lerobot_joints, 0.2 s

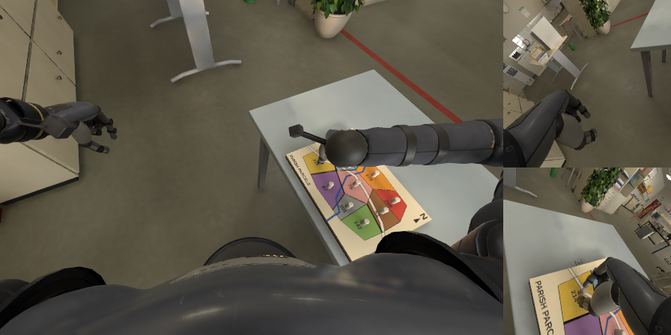R joints 71 60 -99 139 -150 97 -65, 398 -248 39, 0 0 -100, 84 -54 1, 9, tips 15 29 125, 16 61 126, 6 44 67, -10 41 59, -21 41 53. L joints 107 89 -107 136 68 -60 39, 420 301 164, 0 0 -100, -97 24 0, 12, tips 15 -27 124, 15 -66 126, 7 -43 74, -10 -40 66, -21 -39 59. Torso joints 554. Base. Head -6 62. Camera 114 -7 546, 47 -5 -88, -10 -99 0
{"right_j1.pos": 70.9, "right_j2.pos": 60.3, "right_j3.pos": -99.4, "right_j4.pos": 139.0, "right_j5.pos": -149.8, "right_j6.pos": 96.9, "right_j7.pos": -64.7, "right_grip.pos": 9, "right_thumb_x.pos": 15.4, "right_thumb_y.pos": 28.6, "right_thumb_z.pos": 124.6, "right_index_x.pos": 15.7, "right_index_y.pos": 61.4, "right_index_z.pos": 125.8, "right_middle_x.pos": 6.5, "right_middle_y.pos": 43.9, "right_middle_z.pos": 66.7, "right_ring_x.pos": -9.6, "right_ring_y.pos": 41.2, "right_ring_z.pos": 59.3, "right_little_x.pos": -21.3, "right_little_y.pos": 40.8, "right_little_z.pos": 53.5, "left_j1.pos": 107.3, "left_j2.pos": 88.8, "left_j3.pos": -106.6, "left_j4.pos": 136.0, "left_j5.pos": 68.4, "left_j6.pos": -59.8, "left_j7.pos": 39.4, "left_grip.pos": 13, "left_thumb_x.pos": 14.6, "left_thumb_y.pos": -27.3, "left_thumb_z.pos": 124.3, "left_index_x.pos": 15.0, "left_index_y.pos": -65.8, "left_index_z.pos": 125.8, "left_middle_x.pos": 6.7, "left_middle_y.pos": -43.2, "left_middle_z.pos": 73.8, "left_ring_x.pos": -9.7, "left_ring_y.pos": -40.1, "left_ring_z.pos": 66.2, "left_little_x.pos": -21.3, "left_little_y.pos": -39.1, "left_little_z.pos": 59.3, "t1.pos": 554.3, "forward.pos": 0.0, "left.pos": 0.0, "turn_left.pos": 0.0, "pan.pos": -5.9, "tilt.pos": 62.0}

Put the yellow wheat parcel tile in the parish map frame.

{"right_j1.pos": 70.9, "right_j2.pos": 60.3, "right_j3.pos": -99.4, "right_j4.pos": 139.0, "right_j5.pos": -149.8, "right_j6.pos": 96.9, "right_j7.pos": -64.7, "right_grip.pos": 14, "right_thumb_x.pos": 15.5, "right_thumb_y.pos": 26.9, "right_thumb_z.pos": 124.5, "right_index_x.pos": 15.2, "right_index_y.pos": 66.5, "right_index_z.pos": 125.8, "right_middle_x.pos": 6.5, "right_middle_y.pos": 44.9, "right_middle_z.pos": 70.7, "right_ring_x.pos": -9.7, "right_ring_y.pos": 40.2, "right_ring_z.pos": 64.3, "right_little_x.pos": -21.3, "right_little_y.pos": 39.8, "right_little_z.pos": 57.5, "left_j1.pos": 107.3, "left_j2.pos": 88.8, "left_j3.pos": -106.6, "left_j4.pos": 136.0, "left_j5.pos": 68.4, "left_j6.pos": -59.9, "left_j7.pos": 39.4, "left_grip.pos": 13, "left_thumb_x.pos": 14.6, "left_thumb_y.pos": -27.4, "left_thumb_z.pos": 124.3, "left_index_x.pos": 14.9, "left_index_y.pos": -65.6, "left_index_z.pos": 125.8, "left_middle_x.pos": 6.6, "left_middle_y.pos": -42.8, "left_middle_z.pos": 73.3, "left_ring_x.pos": -9.7, "left_ring_y.pos": -40.1, "left_ring_z.pos": 66.4, "left_little_x.pos": -21.2, "left_little_y.pos": -39.3, "left_little_z.pos": 58.9, "t1.pos": 554.3, "forward.pos": 0.2, "left.pos": 0.0, "turn_left.pos": 0.0, "pan.pos": -5.9, "tilt.pos": 62.0}
